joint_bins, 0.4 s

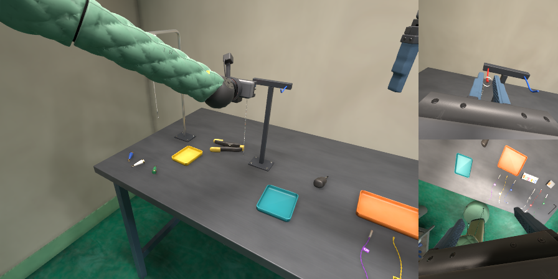R joints -4 123 31 122 -50 91 -137, 521 -375 1316, 0 0 -100, 0 -100 0, 110. L joints 125 14 -131 99 -1 -37 -45, 927 -148 1203, 83 -55 -13, -55 -83 0, 21. Torso joints 636. Camera 152 -6 1422, 87 -1 -49, -1 -100 0

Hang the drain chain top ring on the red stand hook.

128 128 128 128 128 128 128 255 118 131 137 124 130 128 115 36 128
